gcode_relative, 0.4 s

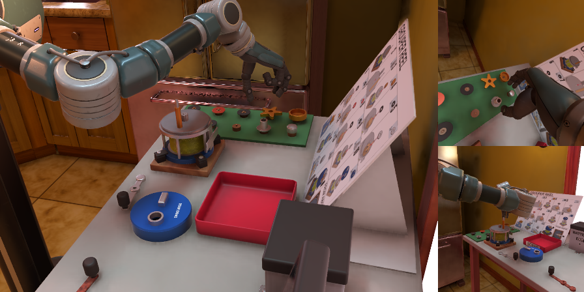R 639 7 109, 0 0 -100, 90 43 0, 53, tips 15 13 124, 24 80 125, 7 81 126, -10 41 66, -21 39 59. Base. Camera 640 -951 554, -10 85 -52, 99 8 -6

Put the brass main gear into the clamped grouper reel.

G91 G1 X62.1 Y37.5 Z-35.5 A-0.2 B0.0 C-2.8 S52.9
